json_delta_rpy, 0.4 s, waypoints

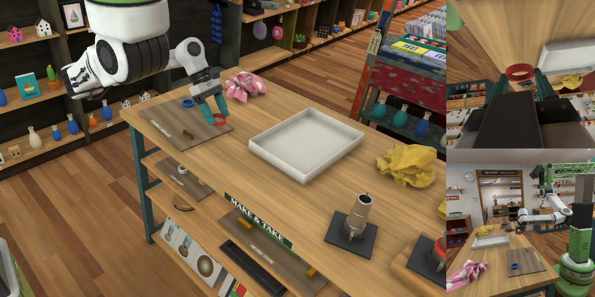R 652 159 144, 12 -56 -82, 98 21 0, 57. Base. Camera 86 -628 757, 48 63 -61, 82 -58 4

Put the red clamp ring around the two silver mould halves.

{"arm": {"position": {"x": 27.8, "y": -148.5, "z": 21.4}, "rotation": {"roll": -0.2, "pitch": 0.2, "yaw": -8.2}, "grip": 0.52}}
